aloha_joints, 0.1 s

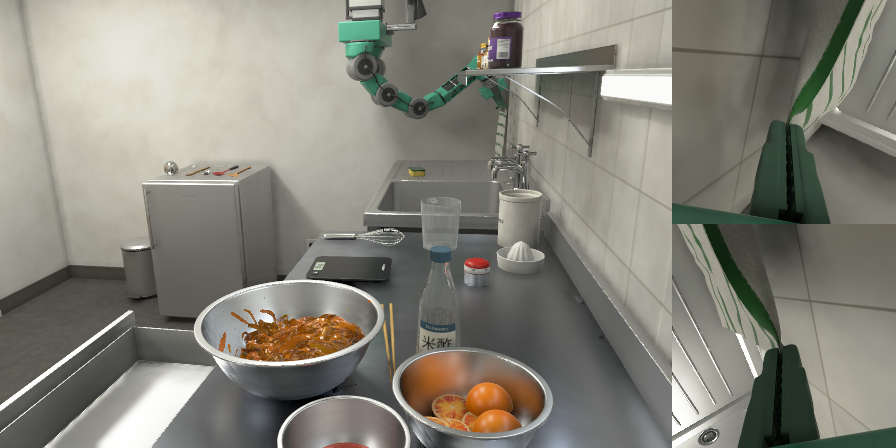R joints -25 41 12 72 126 120 70, 655 8 1193, 50 -1 -87, 87 -1 50, 2. L joints -1 24 32 72 138 122 48, 660 221 1192, 49 -1 -87, -87 2 -49, 2. Torso joints 585. Base. Camera 332 -2599 1360, -19 94 -27, 98 19 -3
[-0.022, 0.420, 0.554, 1.260, 2.410, 2.128, 0.839, 0.02, -0.432, 0.718, 0.208, 1.251, 2.202, 2.100, 1.219, 0.02, 0.585, 0.000, 0.000, 0.000]

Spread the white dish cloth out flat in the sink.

[-0.022, 0.420, 0.554, 1.261, 2.410, 2.127, 0.840, 0.00, -0.432, 0.718, 0.208, 1.252, 2.202, 2.099, 1.219, 0.01, 0.585, 0.000, 0.000, 0.000]
